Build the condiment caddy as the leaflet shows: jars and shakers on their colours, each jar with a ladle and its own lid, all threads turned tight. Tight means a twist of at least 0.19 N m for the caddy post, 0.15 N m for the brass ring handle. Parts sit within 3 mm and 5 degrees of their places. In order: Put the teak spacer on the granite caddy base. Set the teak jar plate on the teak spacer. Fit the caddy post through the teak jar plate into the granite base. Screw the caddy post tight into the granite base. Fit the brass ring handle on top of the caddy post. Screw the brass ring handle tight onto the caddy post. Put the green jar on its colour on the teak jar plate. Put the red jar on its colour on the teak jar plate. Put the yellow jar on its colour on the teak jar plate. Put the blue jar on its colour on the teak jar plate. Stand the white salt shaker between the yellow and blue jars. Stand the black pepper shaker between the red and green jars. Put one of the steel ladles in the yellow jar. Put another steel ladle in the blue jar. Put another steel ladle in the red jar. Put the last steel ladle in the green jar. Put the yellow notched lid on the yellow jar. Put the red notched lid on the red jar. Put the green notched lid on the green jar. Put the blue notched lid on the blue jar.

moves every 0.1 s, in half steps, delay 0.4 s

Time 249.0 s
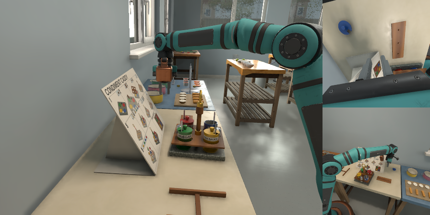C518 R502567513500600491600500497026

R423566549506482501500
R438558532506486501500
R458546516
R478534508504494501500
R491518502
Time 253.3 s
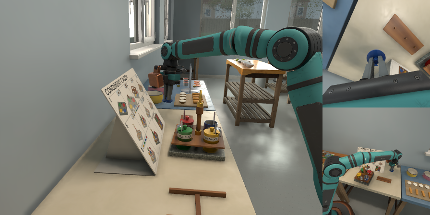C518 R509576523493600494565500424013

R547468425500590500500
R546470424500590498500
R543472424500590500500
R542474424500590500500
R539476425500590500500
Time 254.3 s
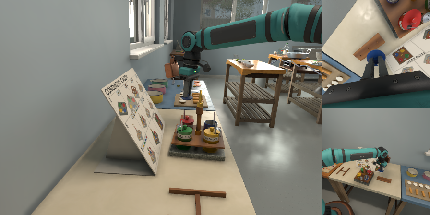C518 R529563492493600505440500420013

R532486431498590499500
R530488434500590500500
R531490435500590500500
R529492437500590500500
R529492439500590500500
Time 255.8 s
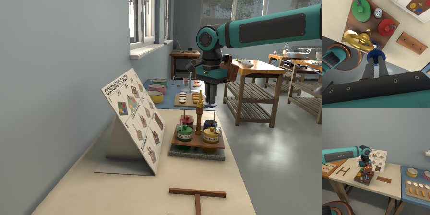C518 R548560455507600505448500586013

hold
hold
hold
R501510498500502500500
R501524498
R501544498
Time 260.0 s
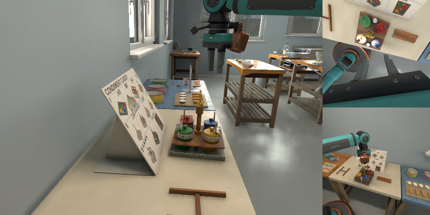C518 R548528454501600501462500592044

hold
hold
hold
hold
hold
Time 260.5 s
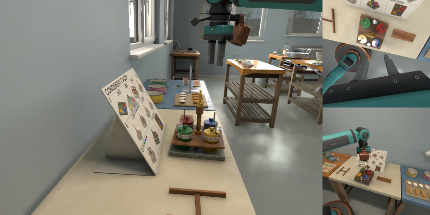C518 R548524454500600500464500593044

hold
hold
hold
hold
hold
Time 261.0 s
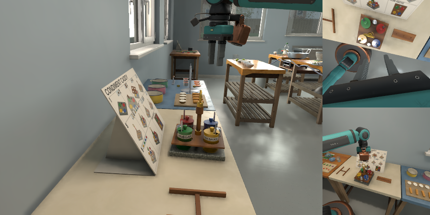C518 R548524454500600500464500593044

done
